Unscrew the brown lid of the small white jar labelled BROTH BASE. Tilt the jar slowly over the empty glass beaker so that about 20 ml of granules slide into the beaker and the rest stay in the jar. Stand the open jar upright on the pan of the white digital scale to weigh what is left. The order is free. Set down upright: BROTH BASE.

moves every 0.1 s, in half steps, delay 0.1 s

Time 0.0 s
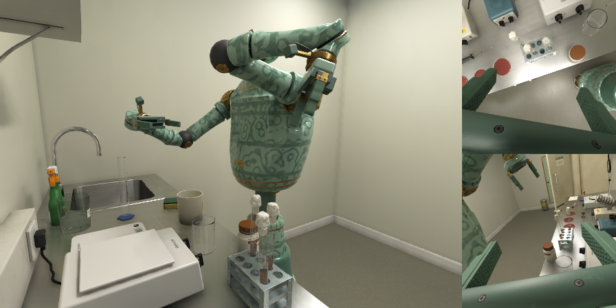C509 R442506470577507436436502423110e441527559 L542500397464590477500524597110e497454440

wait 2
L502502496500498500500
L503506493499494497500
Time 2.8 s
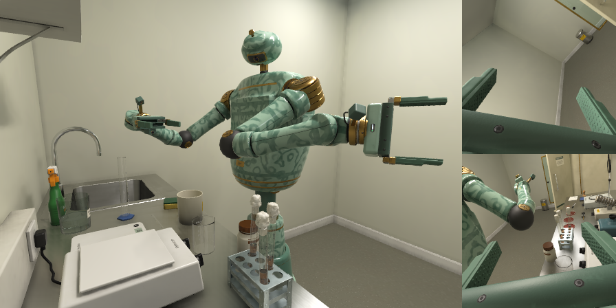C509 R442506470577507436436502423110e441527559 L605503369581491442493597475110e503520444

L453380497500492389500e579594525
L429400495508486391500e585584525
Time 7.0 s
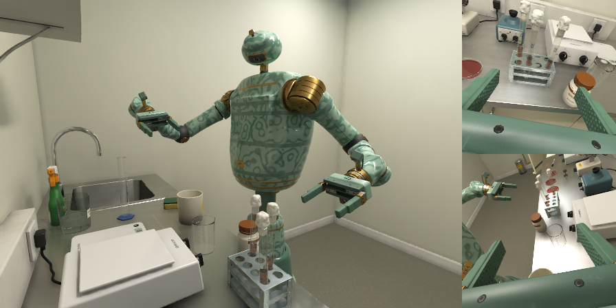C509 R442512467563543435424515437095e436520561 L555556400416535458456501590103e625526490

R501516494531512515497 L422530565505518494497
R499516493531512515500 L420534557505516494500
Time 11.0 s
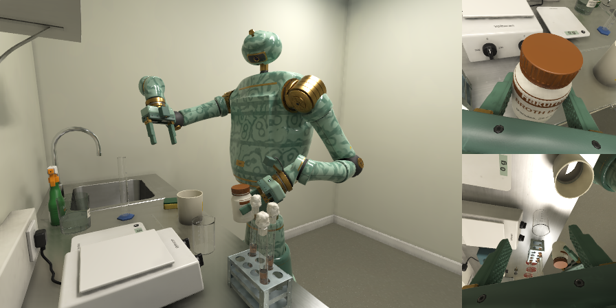C509 R441522464525593472562506578079e432502544 L506564424414551493493502600062e611543472

R499498502518562482500e500500500 L419484548496536489500
R500498500518562482500 L420488546496536489500
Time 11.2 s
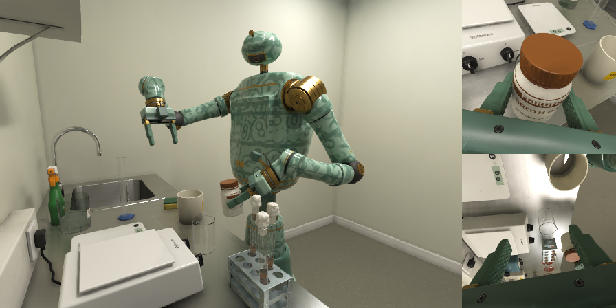C509 R441522464525593472578497562079e432502544 L497562429416555503506504600062e607546462

R500500500516562481500e499498502 L420488546497536488500
R502500501516562481500 L420488546497536488500
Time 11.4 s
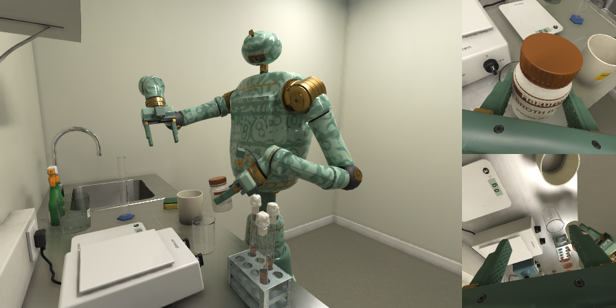C509 R441522464525593472590489543079e432503544 L489561433420558513519505598062e600549452

R499500502516560481500 L423488545498536490500e399508425
R502500501514550485500 L423488545498536490500e393502436
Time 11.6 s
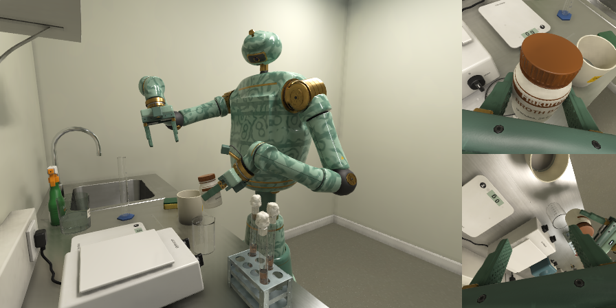C509 R441522464525593472596481521079e432502544 L480560438425562522532505595062e591550442

R502500501511540487500 L422488547498536490500e388494442
R500498500505522494500 L420486546496536489500e386478437
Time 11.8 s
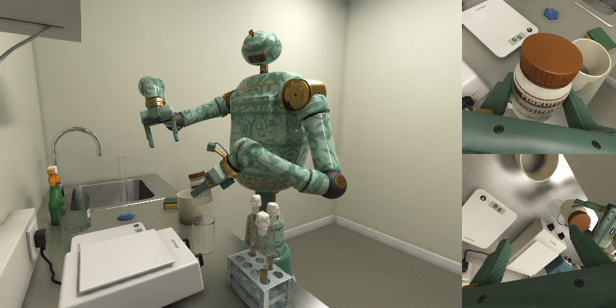C509 R441522464525593472597475503079e432504543 L472559443430565531544504590062e580551435

L420486546496536489500e385468438
R500500500500500500500 L424486543498536490500
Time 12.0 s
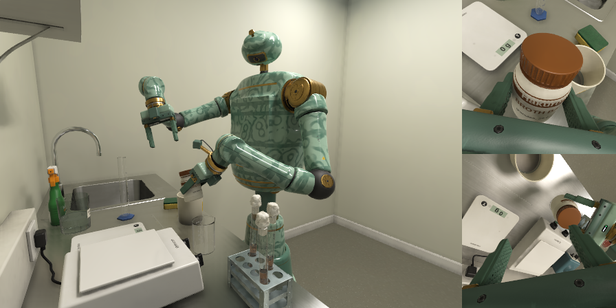C509 R441522464525593472596473496079e433504543 L464558447438568538555503584062e568549429

R502500501 L426488542498534490500
R502498501500500500500 L439488535499528493500
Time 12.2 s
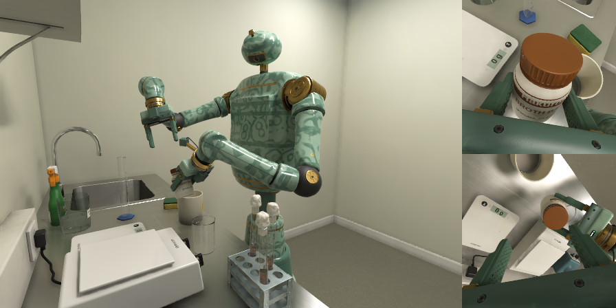C509 R441522464525593472596473496079e433504543 L456557452446571545565501576062e556545424

L457490526500520496500
L477494516500512500500
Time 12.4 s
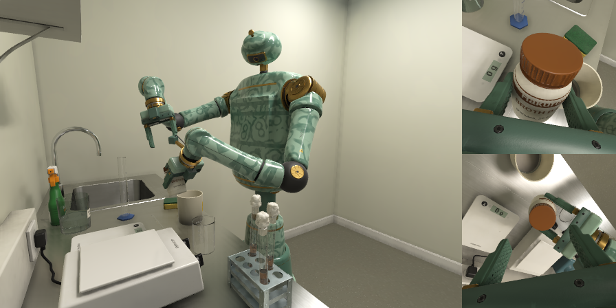C509 R441522464525593472596473496079e433504543 L450556455453573549572500570062e546541422

hold
hold
